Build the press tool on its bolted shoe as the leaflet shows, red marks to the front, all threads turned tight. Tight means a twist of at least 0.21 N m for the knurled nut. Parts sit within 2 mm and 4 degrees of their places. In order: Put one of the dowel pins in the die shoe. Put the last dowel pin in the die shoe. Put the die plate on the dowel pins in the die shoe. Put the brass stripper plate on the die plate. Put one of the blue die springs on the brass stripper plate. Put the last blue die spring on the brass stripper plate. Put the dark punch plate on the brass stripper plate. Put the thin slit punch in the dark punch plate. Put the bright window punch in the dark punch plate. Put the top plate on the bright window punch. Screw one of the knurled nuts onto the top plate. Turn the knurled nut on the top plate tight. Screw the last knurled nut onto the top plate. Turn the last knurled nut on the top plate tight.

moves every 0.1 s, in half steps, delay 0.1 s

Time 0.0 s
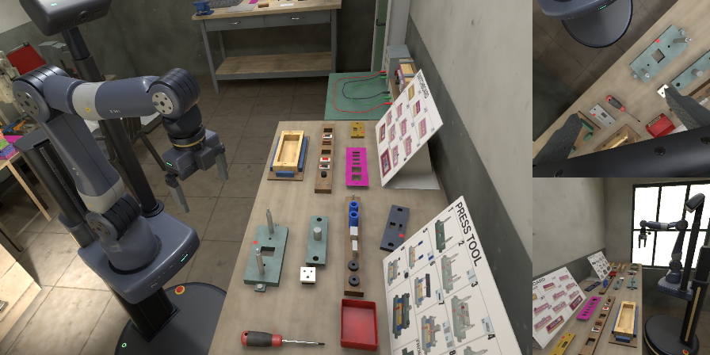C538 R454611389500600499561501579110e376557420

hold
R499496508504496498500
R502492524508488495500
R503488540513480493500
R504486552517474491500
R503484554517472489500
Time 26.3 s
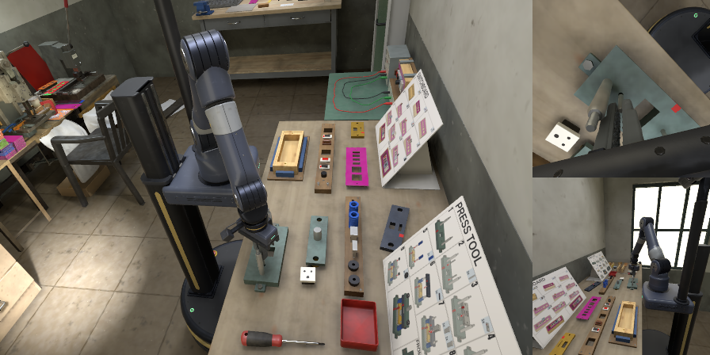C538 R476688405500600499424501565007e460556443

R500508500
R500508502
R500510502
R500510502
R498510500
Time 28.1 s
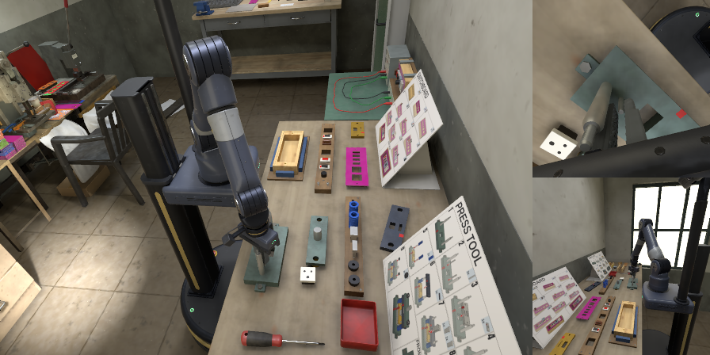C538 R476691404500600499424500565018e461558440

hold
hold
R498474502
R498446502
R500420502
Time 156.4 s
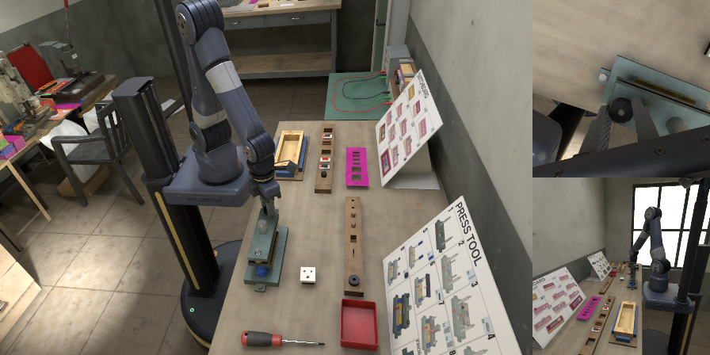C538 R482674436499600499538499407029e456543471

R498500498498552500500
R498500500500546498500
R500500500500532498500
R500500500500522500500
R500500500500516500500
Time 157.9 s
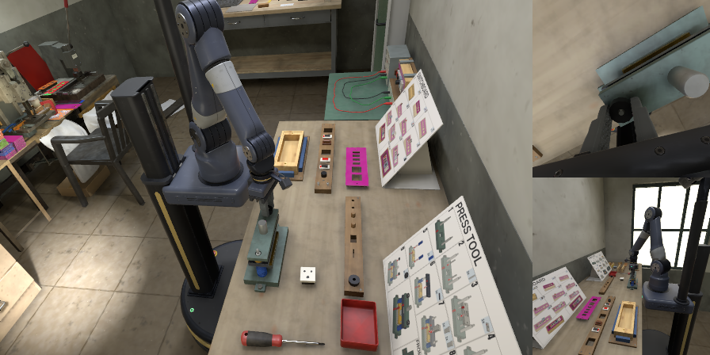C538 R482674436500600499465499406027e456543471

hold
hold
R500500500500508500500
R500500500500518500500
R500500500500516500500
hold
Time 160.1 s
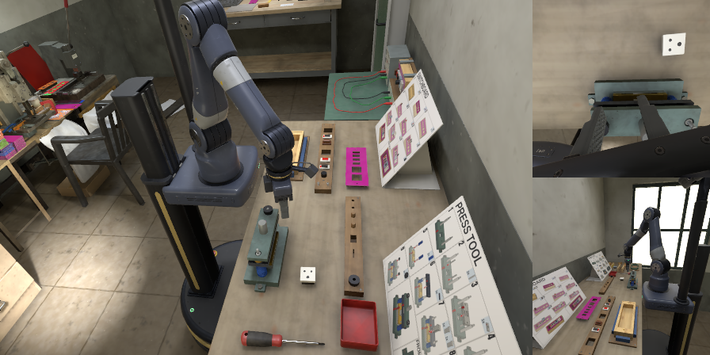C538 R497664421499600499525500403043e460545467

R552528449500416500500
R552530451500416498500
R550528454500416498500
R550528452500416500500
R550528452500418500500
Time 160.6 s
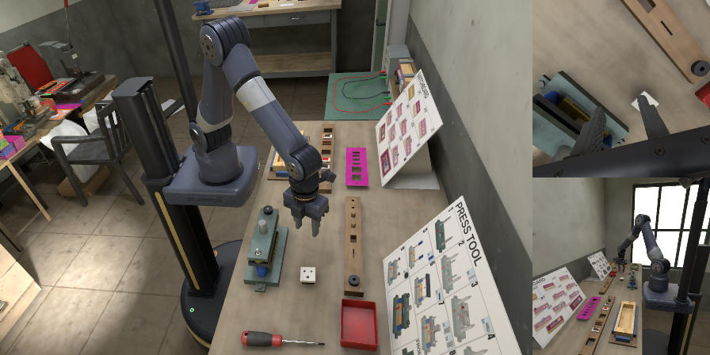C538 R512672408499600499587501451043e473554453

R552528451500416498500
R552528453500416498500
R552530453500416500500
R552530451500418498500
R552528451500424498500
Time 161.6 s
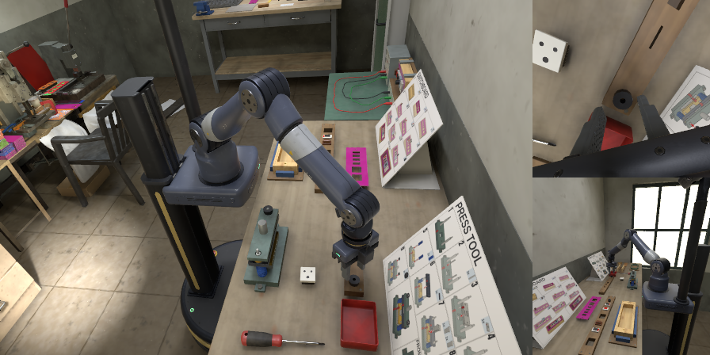C538 R537686384499600499583501555043e491579435

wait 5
R498498502
hold
hold
R496512500
R496528500500498500500
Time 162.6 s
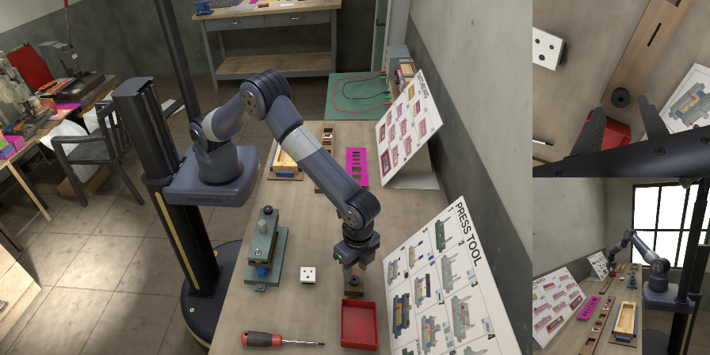C538 R537686384500600499583500555043e491579435

R498534500
R500532500
R498526502
R498516502
R498506502
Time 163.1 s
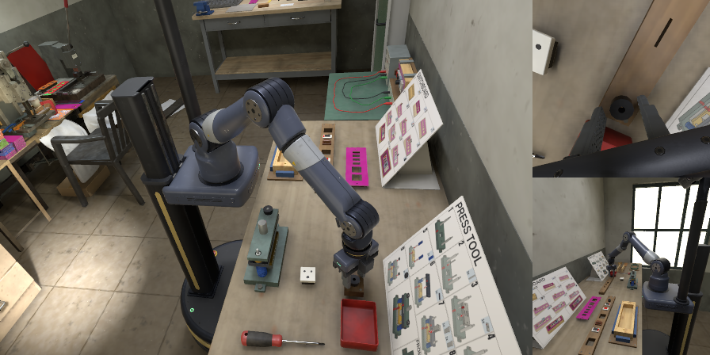C538 R537695384500600499583500556043e493584433

hold
R498500500
R498500500500500500491
hold
hold
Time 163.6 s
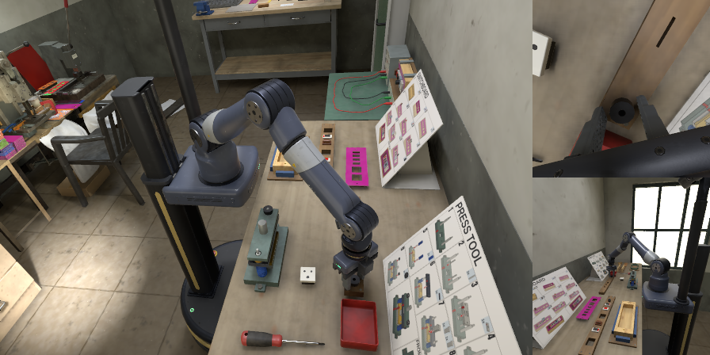C538 R537696384500600499583500556034e493584433

hold
R498498502500500500466
hold
hold
R500498500
hold
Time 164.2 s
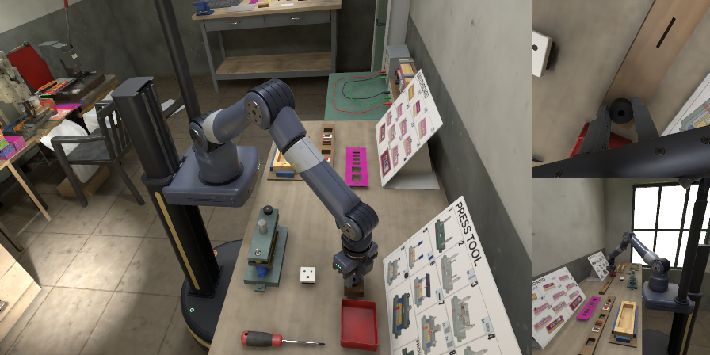C538 R537695384500600499583501556029e493584433

hold
hold
R488474503
R476450506500494500500
R461446509500470500500
R449454510500442500500
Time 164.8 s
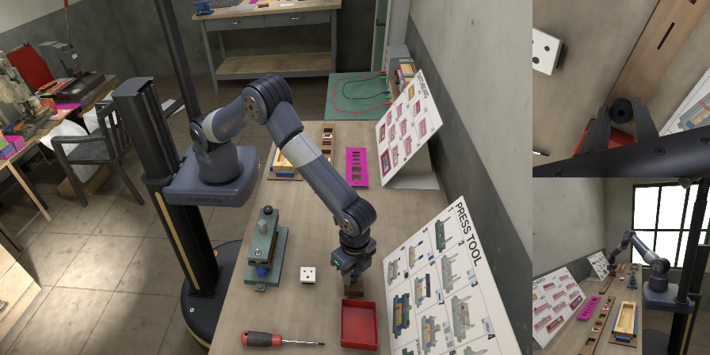C538 R533689385500600499580501560029e489577435

R443460513500424500500
R441464513500418500500
R441468513500416500500
R443470513500416500500
R441470513500414500500
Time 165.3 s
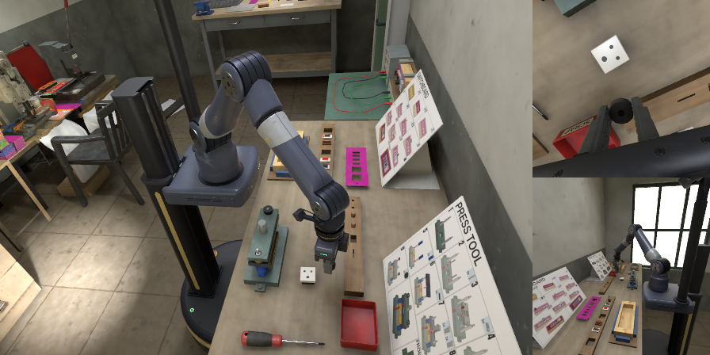C538 R518679388500600499519501598029e478565440

R441470513500416502500
R439470513498414502500
R439472513500414500500
R441472513500416500500
R441472513500414500500
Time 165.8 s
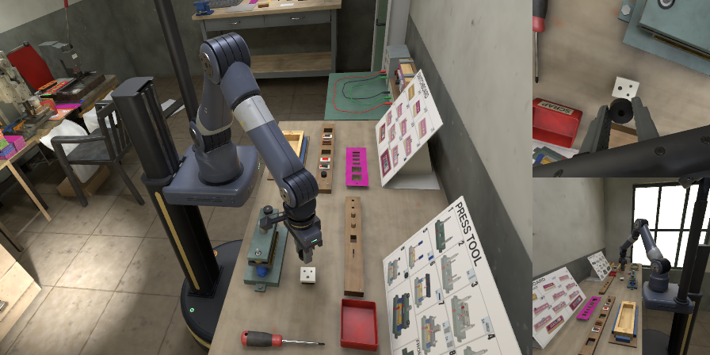C538 R502672392500600499442501582029e467556446

R441472513500414500500
R441472513500414500500
R441474513500416500500
R441476513498418502500
R441484513498438502500
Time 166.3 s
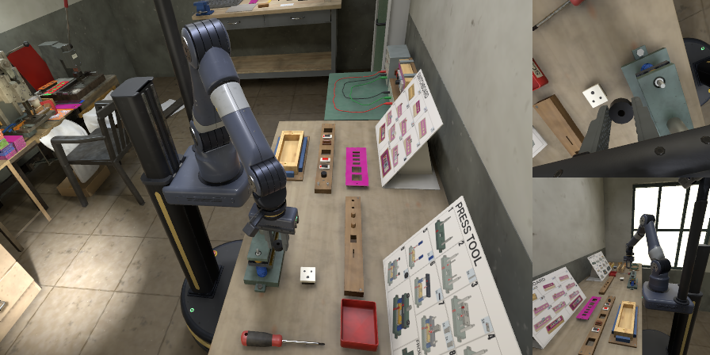C538 R486665395501600500401501515029e458550453

R445496513500462500500
R459514510500482500500
R474524506
R488518503
R496506502500500500500
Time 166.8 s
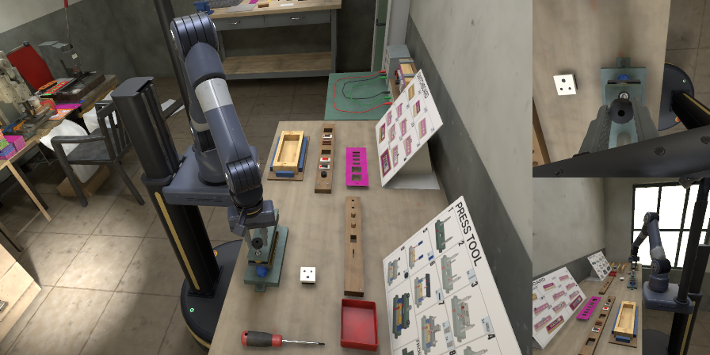C538 R475667398500600499401500490029e454549453

hold
R500498500
hold
hold
R502500500
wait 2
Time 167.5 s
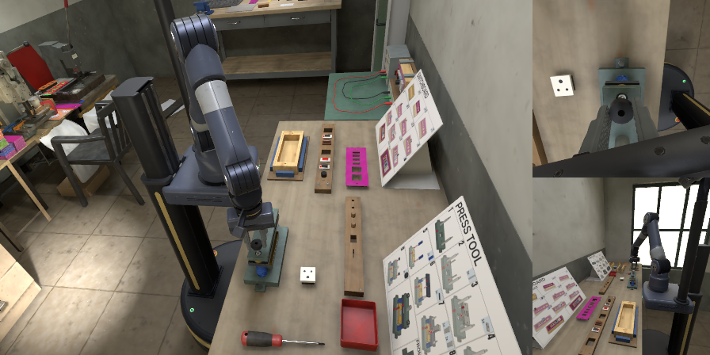C538 R475667397500600499401500490029e454549453

R500498500
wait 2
R498502500
R498506500
R496508500
R498508502
R498508502
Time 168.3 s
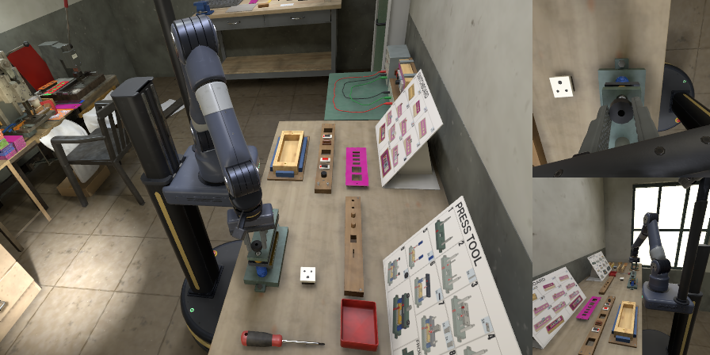C538 R474669397500600499401500490029e454549452

R500510500
R500510500
R500508500
R500508502
R500508502
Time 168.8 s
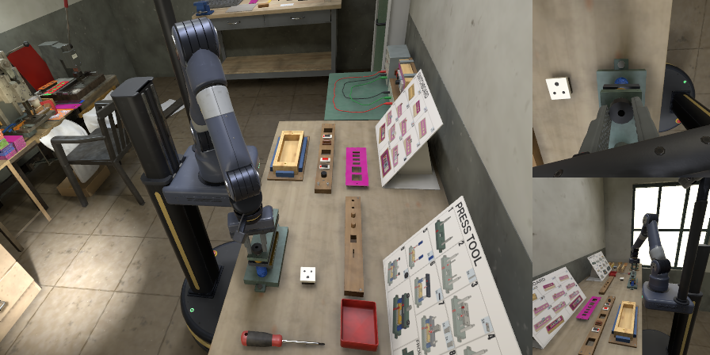C538 R474671397500600499401500490029e455550450

R500506502
R498504500
hold
hold
R498500500500546500500
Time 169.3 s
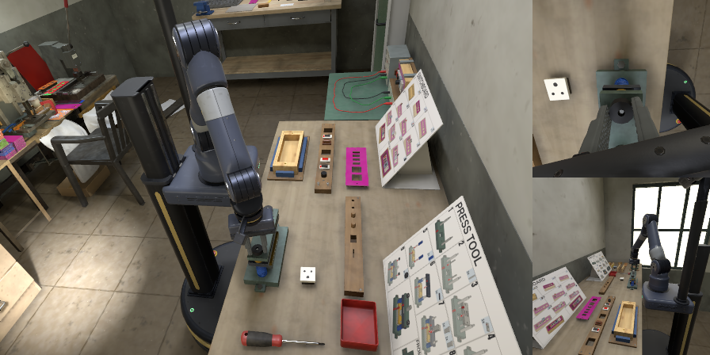C538 R474672397500600499401500490029e455551450

R498500500500592500500
R498500500500606500500
R500500500502608500500
R500500500502610500500
R500500500500612500500
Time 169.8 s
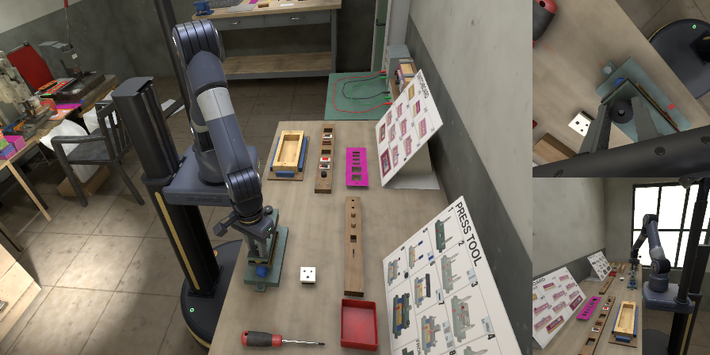C538 R474673397500600500434500575029e455551450

R500500500500610500500
R500500500500610500500
R500500500500612500500
R500500500500612500500
R500500500500612500500
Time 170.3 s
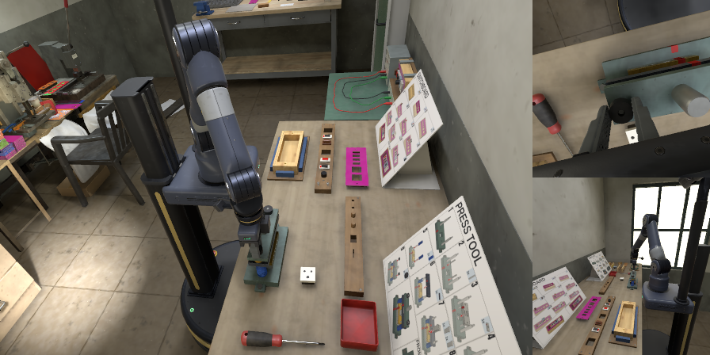C538 R474673398500600499533501594029e455551450

R500500500500608500500
R500500500500608500500
R500500500500610500500
R500500498500610500500
R498500498500612498500
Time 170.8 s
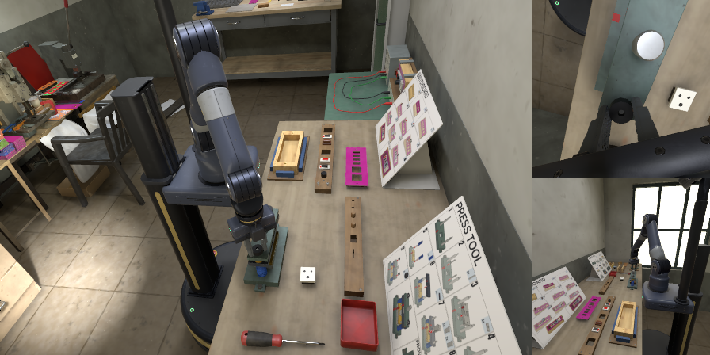C538 R474673398499600499598501521029e455551450

R498500498500610498500
R498500498500610500500
R498500498500610500500
R498500500500610500500
R498500500500610500500
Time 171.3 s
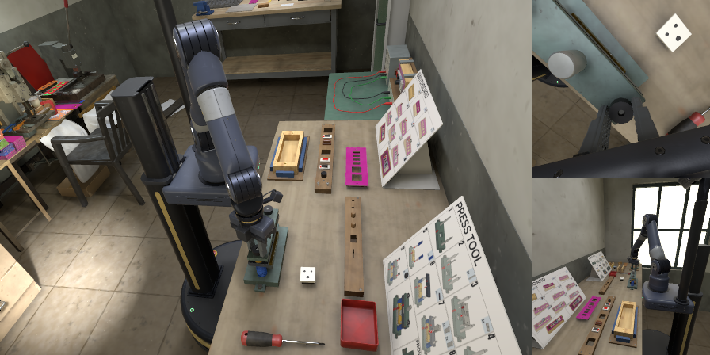C538 R474673398500600499566500425029e455551450

R498500500500608500500
R498500500500610500500
R498500500500608500500
R498500500500608500500
R498500500500610500500
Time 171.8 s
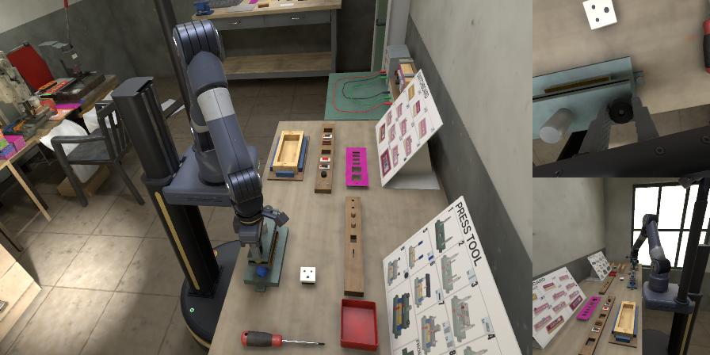C538 R474673397500600499470499405029e455551450

R498500500500610500500
R498500500500604500510
R498500500500564500508
hold
hold
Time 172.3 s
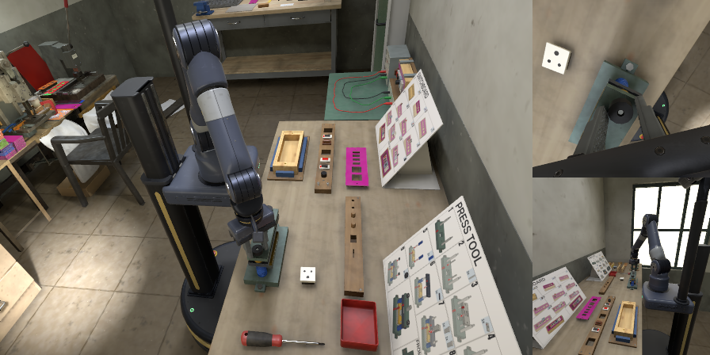C538 R474673397500600499415499447037e455551449

R500498502500492500500
R500498502500454500500
R500500500500412500500
R500500500500392500500
R500500500500388500500
